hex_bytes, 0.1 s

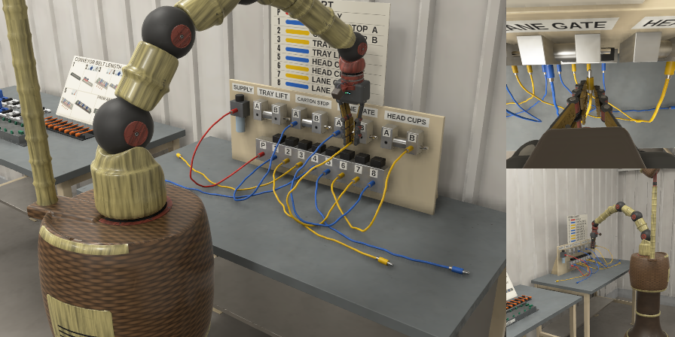R 284 576 1616, 6 100 7, 79 0 -61, 13. Base. Camera 805, -1 38 92, 100 2 0

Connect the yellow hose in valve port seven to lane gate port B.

82B8017FD80780E801FFF800800800
